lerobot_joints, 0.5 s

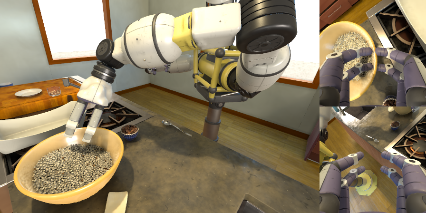R joints 75 25 -41 119 -75 85 -77, 464 40 247, -13 74 -66, 97 -4 -23, 60, tips 29 -43 234, 29 42 235, -29 42 235, -29 -42 235. L joints -42 135 39 98 -92 68 -36, 832 578 98, 41 33 -85, 21 -94 -26, 5, tips 29 17 210, 29 -13 210, -29 -11 210, -29 19 208. Torso joints 537. Camera 591 1095 466, -11 -90 -43, -99 11 3
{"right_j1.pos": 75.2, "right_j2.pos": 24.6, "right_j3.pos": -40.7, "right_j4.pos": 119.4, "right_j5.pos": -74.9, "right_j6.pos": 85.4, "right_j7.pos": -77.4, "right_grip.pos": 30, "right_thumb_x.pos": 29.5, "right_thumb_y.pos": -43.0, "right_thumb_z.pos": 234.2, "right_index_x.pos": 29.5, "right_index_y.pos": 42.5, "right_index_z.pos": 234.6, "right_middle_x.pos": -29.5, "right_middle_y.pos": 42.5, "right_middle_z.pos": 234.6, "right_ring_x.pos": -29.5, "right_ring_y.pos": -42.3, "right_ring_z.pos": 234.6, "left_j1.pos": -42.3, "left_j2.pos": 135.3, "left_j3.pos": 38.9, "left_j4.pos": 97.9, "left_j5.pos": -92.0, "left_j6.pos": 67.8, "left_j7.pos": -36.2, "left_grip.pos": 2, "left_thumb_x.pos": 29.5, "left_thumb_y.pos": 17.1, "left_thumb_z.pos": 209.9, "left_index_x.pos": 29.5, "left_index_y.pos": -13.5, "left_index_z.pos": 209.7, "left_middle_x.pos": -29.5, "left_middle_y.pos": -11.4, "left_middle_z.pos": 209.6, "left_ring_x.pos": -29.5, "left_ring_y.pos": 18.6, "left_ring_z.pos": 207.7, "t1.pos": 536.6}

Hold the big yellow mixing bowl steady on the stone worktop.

{"right_j1.pos": 75.2, "right_j2.pos": 24.6, "right_j3.pos": -40.7, "right_j4.pos": 119.4, "right_j5.pos": -74.9, "right_j6.pos": 85.4, "right_j7.pos": -77.4, "right_grip.pos": 30, "right_thumb_x.pos": 29.5, "right_thumb_y.pos": -43.8, "right_thumb_z.pos": 234.3, "right_index_x.pos": 29.5, "right_index_y.pos": 42.9, "right_index_z.pos": 234.7, "right_middle_x.pos": -29.5, "right_middle_y.pos": 42.9, "right_middle_z.pos": 234.7, "right_ring_x.pos": -29.5, "right_ring_y.pos": -42.8, "right_ring_z.pos": 234.7, "left_j1.pos": -43.0, "left_j2.pos": 137.0, "left_j3.pos": 39.4, "left_j4.pos": 97.3, "left_j5.pos": -91.3, "left_j6.pos": 67.6, "left_j7.pos": -35.2, "left_grip.pos": 0, "left_thumb_x.pos": 29.5, "left_thumb_y.pos": 10.2, "left_thumb_z.pos": 205.9, "left_index_x.pos": 29.5, "left_index_y.pos": -2.5, "left_index_z.pos": 204.7, "left_middle_x.pos": -29.5, "left_middle_y.pos": -3.0, "left_middle_z.pos": 204.3, "left_ring_x.pos": -29.5, "left_ring_y.pos": 12.9, "left_ring_z.pos": 205.1, "t1.pos": 536.6}
